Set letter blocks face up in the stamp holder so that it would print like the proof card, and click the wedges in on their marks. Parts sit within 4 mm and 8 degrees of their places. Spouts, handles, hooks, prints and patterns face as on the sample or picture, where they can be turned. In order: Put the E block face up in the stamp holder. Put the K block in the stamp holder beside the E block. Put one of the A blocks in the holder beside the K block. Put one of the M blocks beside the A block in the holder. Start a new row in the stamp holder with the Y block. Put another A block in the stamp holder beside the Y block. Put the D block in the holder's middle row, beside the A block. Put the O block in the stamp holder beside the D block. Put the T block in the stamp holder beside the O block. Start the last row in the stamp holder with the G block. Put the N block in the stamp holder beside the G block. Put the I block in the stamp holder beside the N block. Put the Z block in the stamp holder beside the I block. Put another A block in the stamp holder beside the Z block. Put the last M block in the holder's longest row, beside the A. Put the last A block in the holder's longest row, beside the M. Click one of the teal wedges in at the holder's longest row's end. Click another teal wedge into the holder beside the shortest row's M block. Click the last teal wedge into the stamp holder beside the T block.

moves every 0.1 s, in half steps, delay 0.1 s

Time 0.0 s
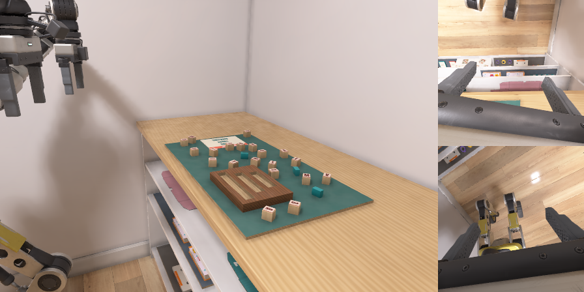C519 R409532392500600500517500402110e387490324 L395536471500600500482500598110e356494530

hold
R500496500 L500496500
R500484500e500484500 L500484500e500484500
R500468500e500466500 L500468500e500468500
R500456500e500456500 L500456500e500456500
R500448500e500454503 L500448500e499454499
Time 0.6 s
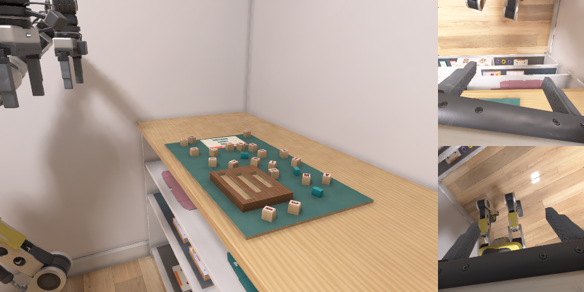C519 R409525392500600500517500402110e387484324 L396529471500600500482500598110e356488529

R500448500e500456503 L500448500e500454497
R500456500e500458500 L500456500e500458500
R500458500e500458500 L500458500e500458500
R500460500e500458500 L500460500e500460500
R500460500e500460500 L500462500e500460500
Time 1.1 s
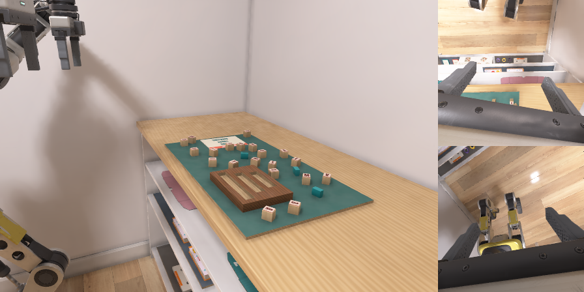C519 R409513392500600500517500402110e387472325 L396517471500600500482500598110e355476529

R500462500e500460500 L500462500e500460500
R500462500e500460500 L500462500e500460500
R500468500e501462499 L500466500e501462501
R500478500e503468497 L500478500e501470504
hold
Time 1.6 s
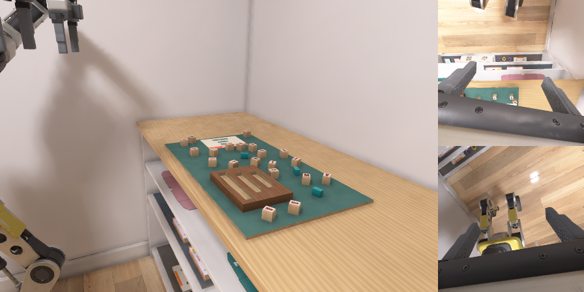C519 R409503392500600500517500402110e387462324 L395507471500600500482500598110e356466529

hold
hold
hold
hold
B501500498
B504500488
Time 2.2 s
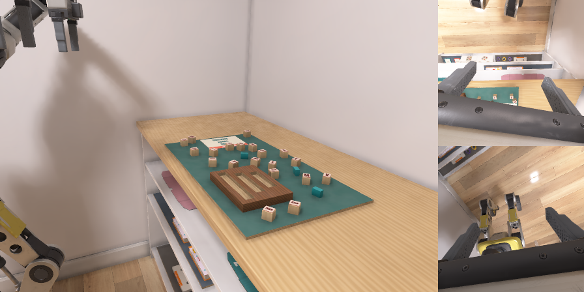C519 R409504392500600500517500402110e387462324 L396508471500600500482500598110e356466530

B509500473
B514499457
L503500497 B519499445
R500500497 B522499436
B523499430
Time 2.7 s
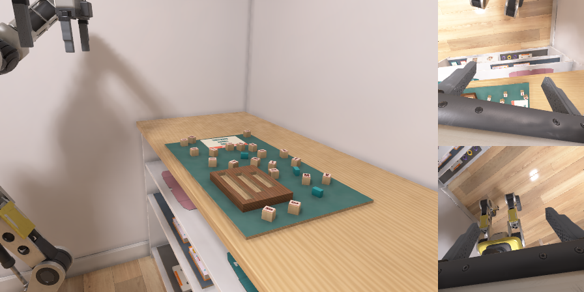C519 R411504382500600500503500400110e379462316 L409508461500600500496500600110e382466524

R499500499 B524498428
B523498431
B521499437
B517499447
B513499460
